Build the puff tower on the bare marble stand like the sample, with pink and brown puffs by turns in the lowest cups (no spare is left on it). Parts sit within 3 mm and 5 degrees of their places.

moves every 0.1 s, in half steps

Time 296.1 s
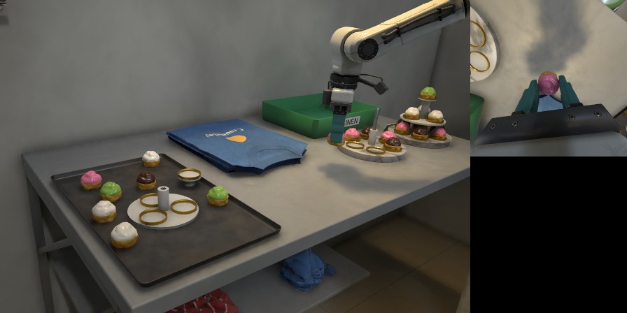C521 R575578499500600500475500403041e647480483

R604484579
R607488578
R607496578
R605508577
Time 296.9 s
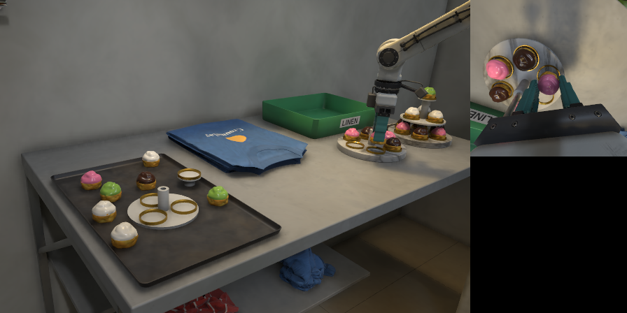C521 R610587525500600499475499403041e658477474

R500524500e499528496
R498508499e498508501
hold
R498500499502500501500
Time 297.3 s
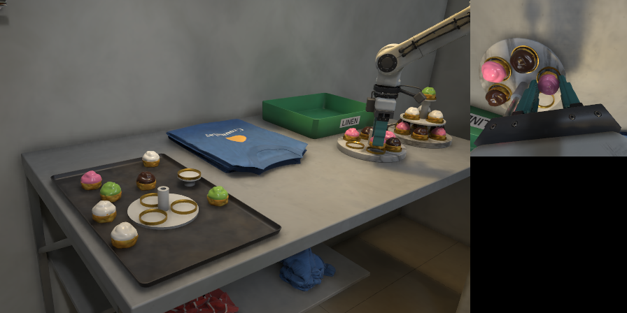C521 R610589525500600500475500403041e657480474

hold
hold
hold
R500502500
R500506500
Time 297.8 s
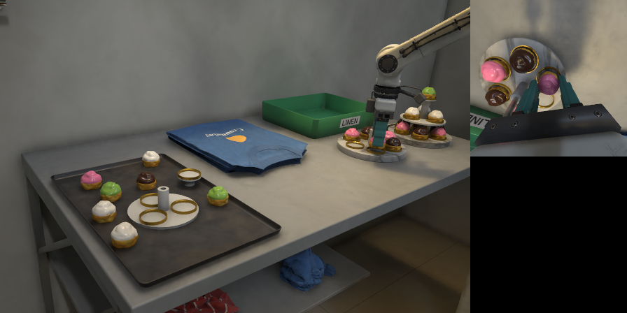C521 R610590525500600500475500403041e658480474

R500510500
R500510500
R500510500
R500510500500500500510
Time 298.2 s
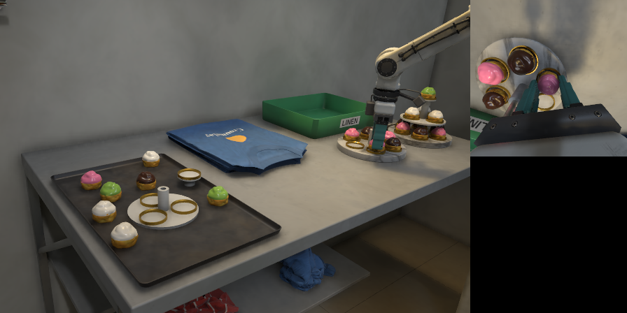C521 R610592525500600500475500403041e657482474

R498508499
hold
hold
hold
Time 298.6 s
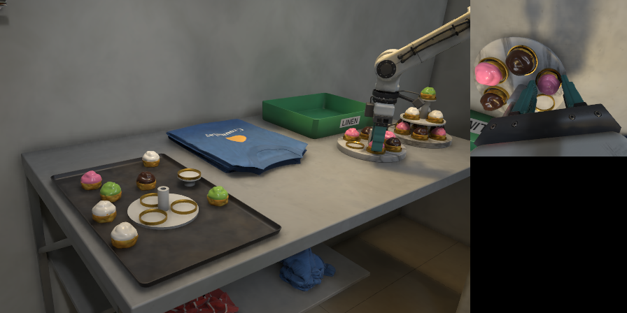C521 R610593525500600500475500403051e657483474

hold
hold
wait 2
R500478500
R497454497
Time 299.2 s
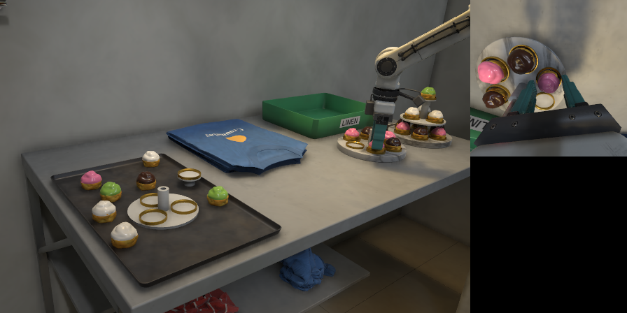C521 R610590525500600501475501403051e657482474

R472436488
R442436476
R411456461e481478524
R389482452
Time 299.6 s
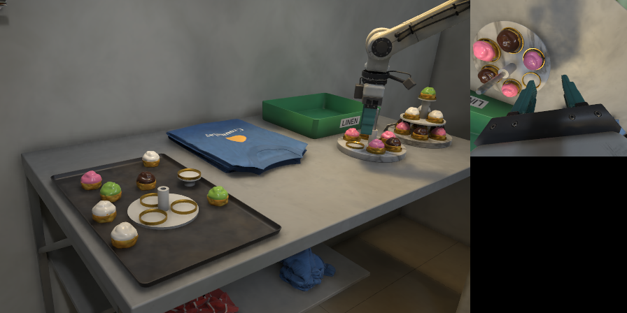C521 R596579519500600501475501403051e657475475

R378500447
R376504446
R376504446
R376504446e426538548
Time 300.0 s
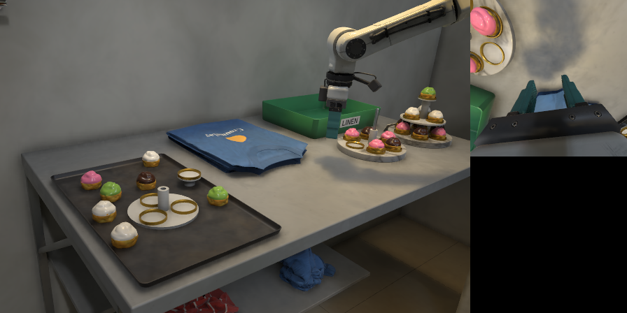C521 R570580507500600501475501403051e646482484

R376504446e418536548
R378502447
R378504447
R378504447
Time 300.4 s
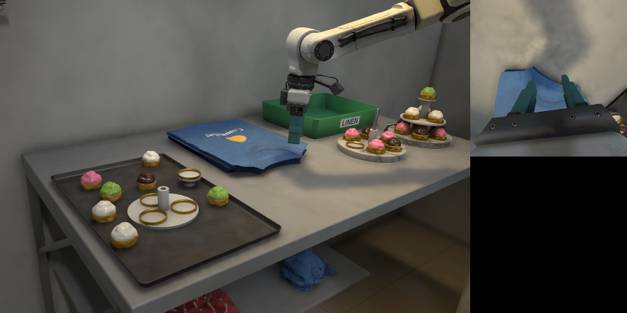C521 R544581495500600500475501403051e627491493

R376504446e389534531
R376504446
R376502446
R378502447
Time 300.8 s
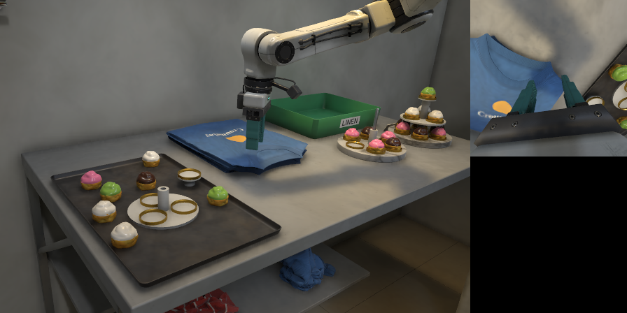C521 R517581484500600500475500403051e602498498

R378504447e376524498
R377504449e374518491
R378502447e374516481
R378502447e377514472
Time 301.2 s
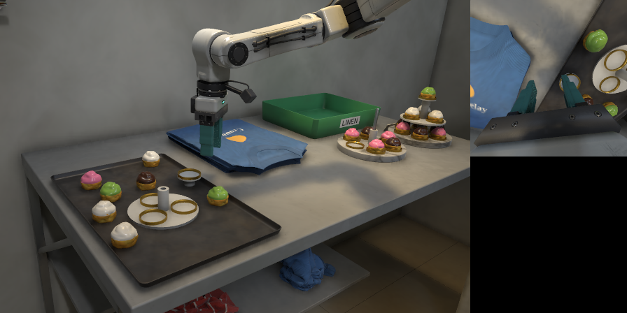C521 R495582474501600500475501403051e575503496

R378504447e377510463
R377506449e379506456
R385510451499500502500e388506448
R400516455e403506446
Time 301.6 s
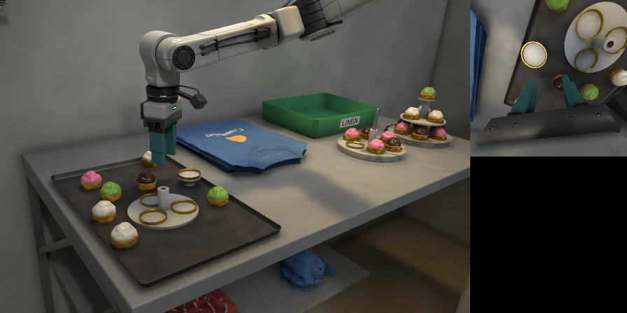C521 R469584462501600500475500403051e549504486

R435526471
R468530489
R490520499
hold
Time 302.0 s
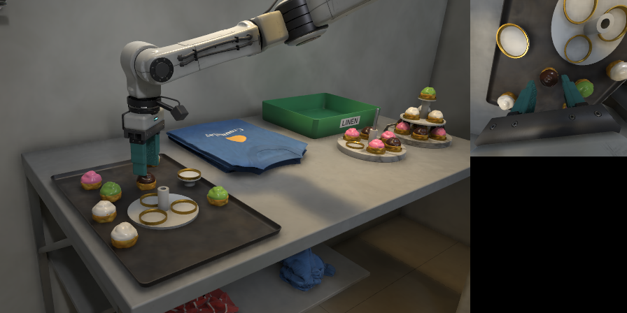C521 R460589458500600500475500403051e540507479

R500500500
hold
R500502500
R500518500
R498536499500500500497
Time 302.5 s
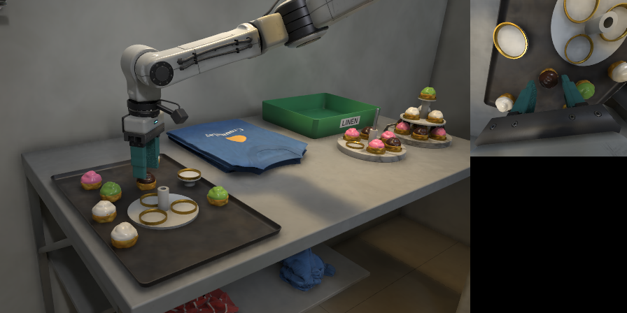C521 R460592458500600500475500403051e540508478

R498536499
R500526500
R502512501
R500504500
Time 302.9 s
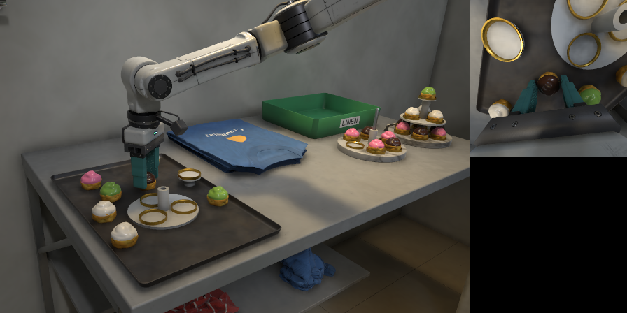C521 R460597458500600500475500403048e539511476

R500500500500500500497
hold
R500500500500500500497
hold
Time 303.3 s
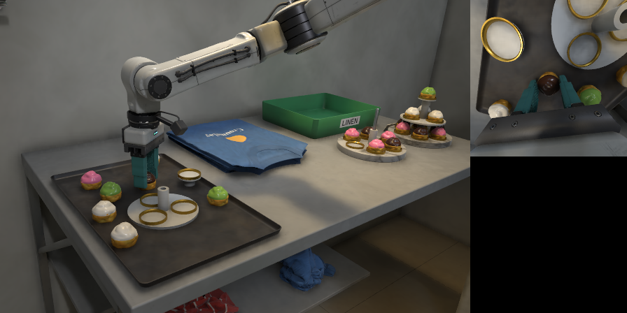C521 R460597458500600500475500403043e539511476

R500498500500500500497
hold
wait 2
R506478502
R515454506500502500497e517474528
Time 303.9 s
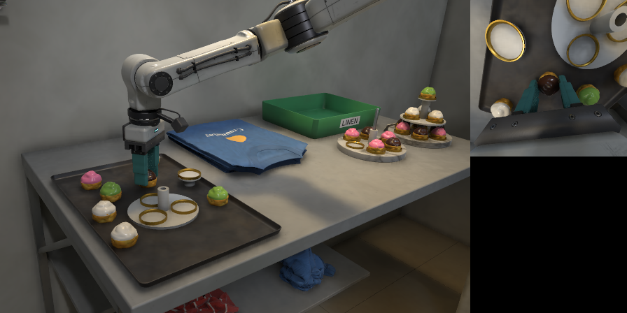C521 R460594458500600500475500403042e540510476

R538434521500506500500
R565430535500510500500
R590438548500514500500
R605456556500516500500e609484556
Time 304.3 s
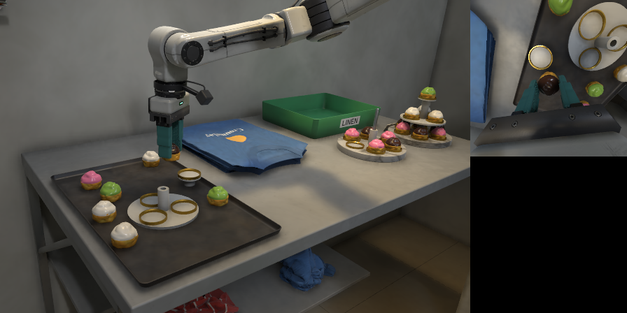C521 R475580466499600500467500406041e553505488

R612472561498516499500e616484547
R616482562499518498500e618486537
R618490562501518498500e622492526
R616494562501518498500e622494516
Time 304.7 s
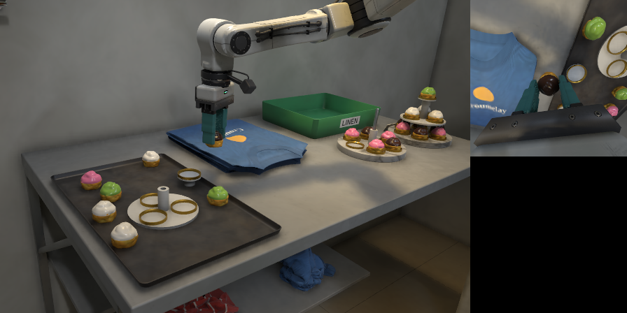C521 R499577480500600500455500411041e579502496

R616498562500518500500e621492507
R616500562498518499500e618488500
R616502560498516499500e615486491
R616500562501516498500e608484485
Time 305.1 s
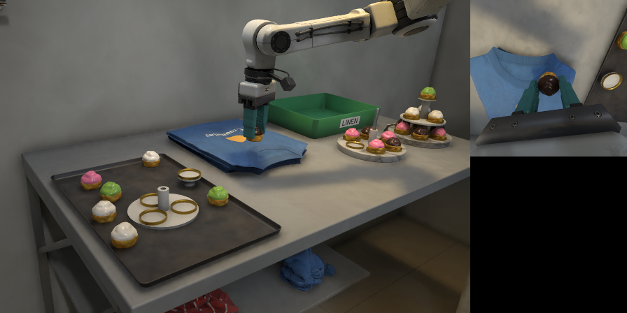C521 R523577493500600500444499417041e604500497

R614500561501518498500e608482478
R614500561500518500500e603480473
R614498561500518500500e596478469
R616500560501516498500e586478466
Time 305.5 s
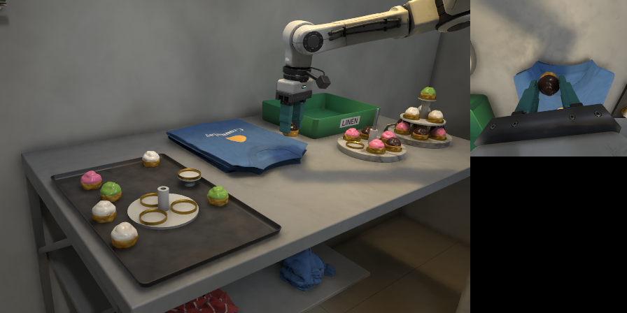C521 R547577507500600500434500425041e627496492

R616502562501516498500e581480463
R614500561500518500500e573478462
R614500561500518500500e567476463
R614500561501518498500
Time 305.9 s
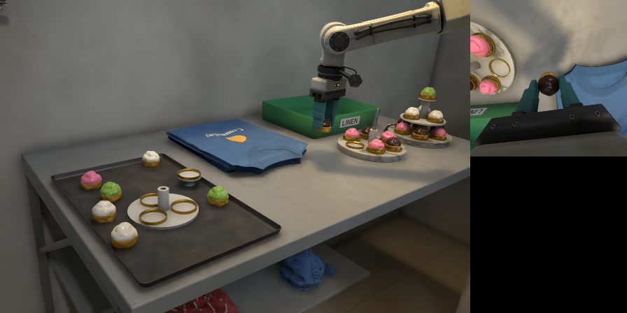C521 R572577520500600500425500434041e643491484

R614506561501518498500
R612512561500516500500
R599528553500514500500e525502476
R580544541500512500500e510514486
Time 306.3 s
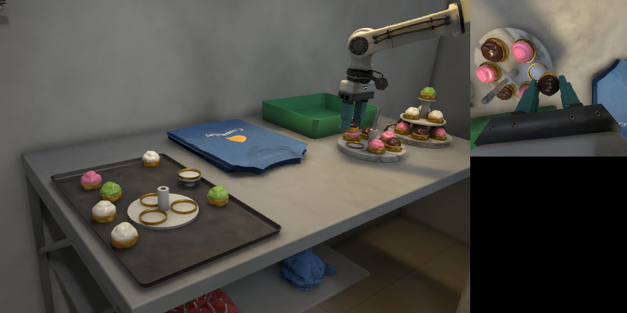C521 R594582532500600500418500443041e651490477

R545548523e497522495
R516540509
R501524502502502499500
hold
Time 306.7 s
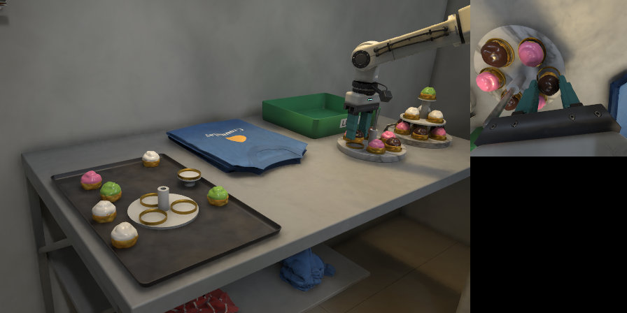C521 R598589535500600500416500445041e650494477

R498500499500500500500
hold
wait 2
R500502500
R501506498
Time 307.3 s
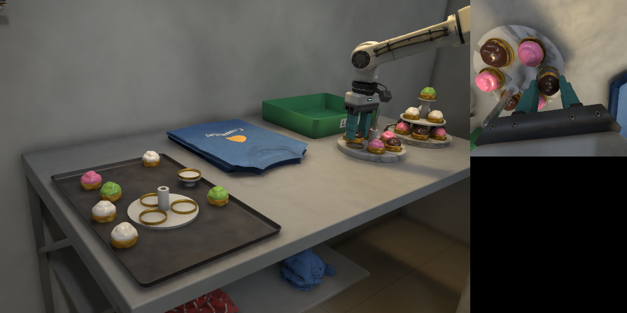C521 R598589534500600500417500445041e650495477

R501510498
R500510500
R500510500
R500510500500500500510
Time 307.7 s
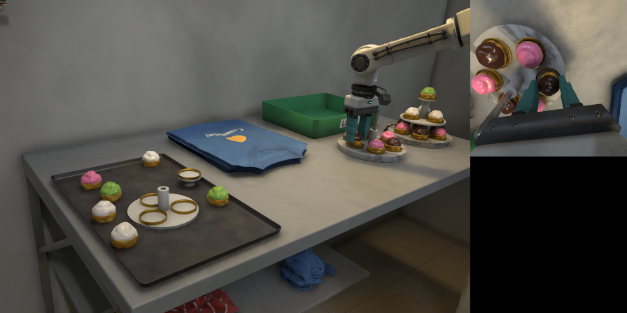C521 R598592534500600500417500445041e650496476

R500508500
hold
hold
hold
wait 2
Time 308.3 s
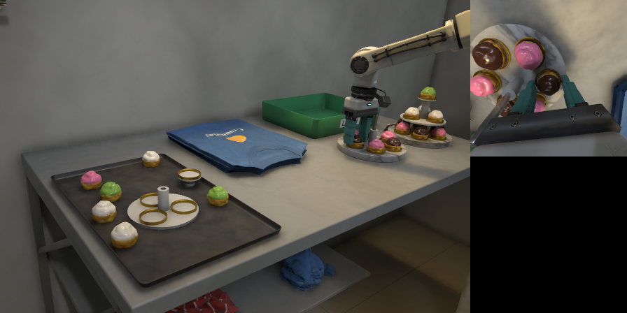C521 R597593534500600500417500445051e649497476

R500478500
R497454497
R478436481
R455434462500502500492e512466501
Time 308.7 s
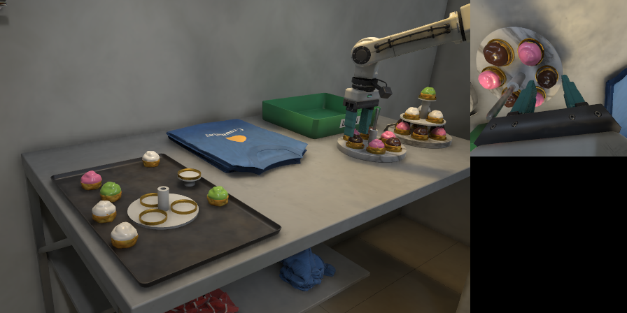C521 R596585533500600500417500445051e651493476

R427454442500506500500e500482506
R409480425500506500500e487506511
R397496417500506500500e473526515
R397500417500506500500e464534519
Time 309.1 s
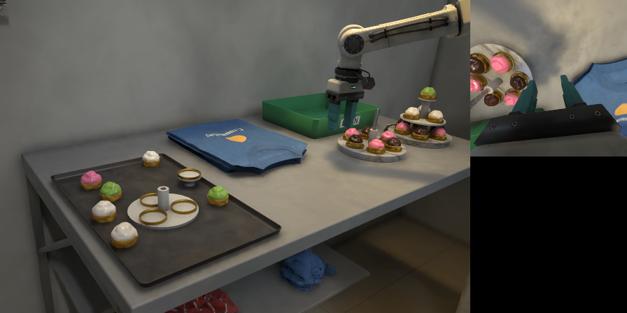C521 R578578518500600501414501448044e649493478

R397502415498506501496e456536523
R397502415498506501500e447540525
R397502417500506500500e439542526
R397502417500506500500e428544527
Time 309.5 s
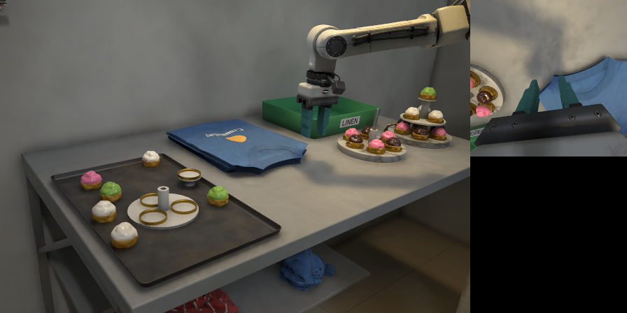C521 R556579500500600500412500452040e638501483

R397500417500506500500e420544527
R397500417500506500500e412546523
R397500417500506500500e405546519
R397500417499506502500e399546513
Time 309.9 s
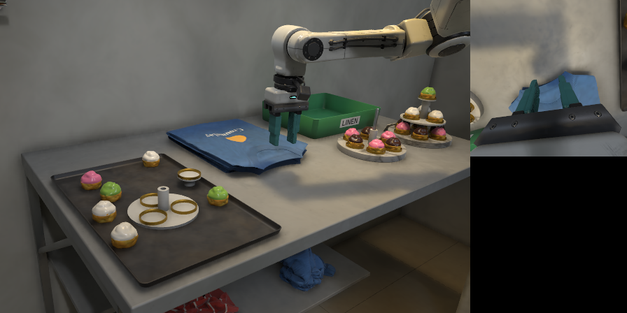C521 R535579482501600500410501456040e619510488

R399502416499506502500e392544507
R399502417500506500500e385542501
R397500417500506500500e381538494
R397500417500506500500e379532487
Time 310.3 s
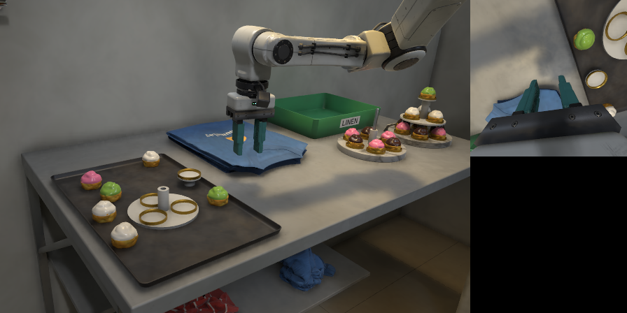C521 R513579464501600500408501460040e595519488

R399500417499506502500e379528479
R399502417499506502500e381524471
R397500417499506502500e380516462
R399502417500506500500e381508456
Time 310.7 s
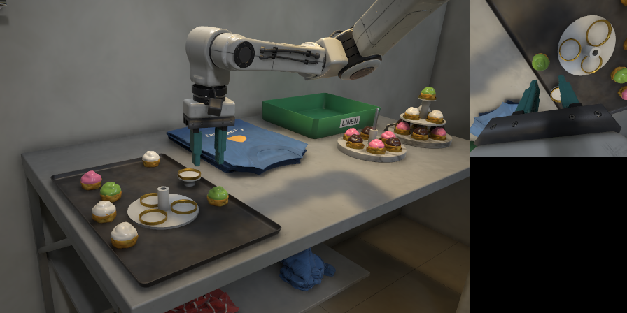C521 R491579446500600500406500465040e569524482

R406508422500506500500e393504453
R417516433499504502500e411504454
R444524457e445506466
R472528480499502502500e476508481
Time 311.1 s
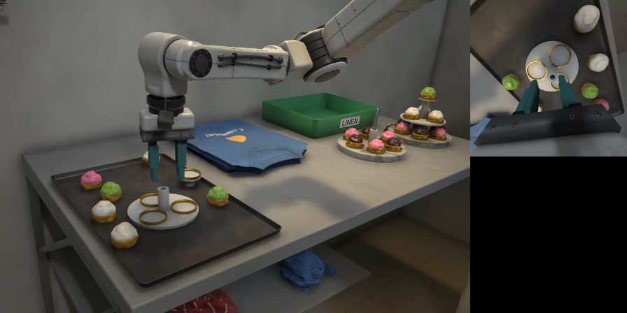C521 R475583432501600500405501468040e550525472

R491520495
hold
hold
hold
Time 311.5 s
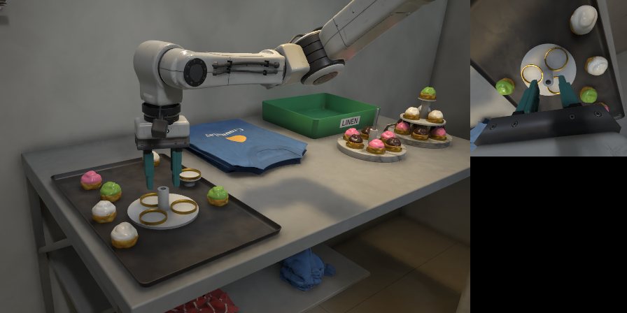C521 R474585431500600500405500468040e549526471

hold
R500514500500500500491
R500528500
R502536501
